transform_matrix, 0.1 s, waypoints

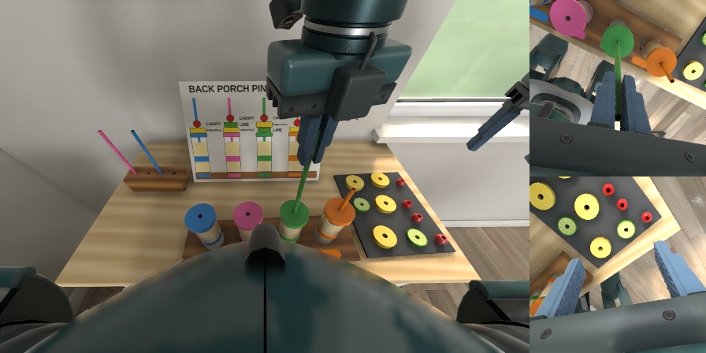R 337 -413 270, -1 0 -100, -43 -90 0, 72. L 282 -60 311, 0 1 -100, 27 -96 0, 7. Base. Head 0 50. Camera 106 0 471, 64 0 -77, 0 -100 0
right matrix: 0.904 -0.428 -0.005 0.337 -0.428 -0.904 0.001 -0.413 -0.005 0.001 -1.000 0.270; gripper: 0.072
left matrix: 0.964 0.265 0.002 0.282 0.265 -0.964 0.005 -0.060 0.003 -0.005 -1.000 0.311; gripper: 0.007
base: 0.000 0.000 0.000
head: 0.002 0.872

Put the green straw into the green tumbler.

right matrix: 0.905 -0.426 -0.001 0.338 -0.426 -0.905 -0.003 -0.412 0.000 0.003 -1.000 0.270
left matrix: 0.964 0.265 0.002 0.282 0.265 -0.964 0.005 -0.060 0.003 -0.005 -1.000 0.279; gripper: 0.000
head: -0.005 0.863
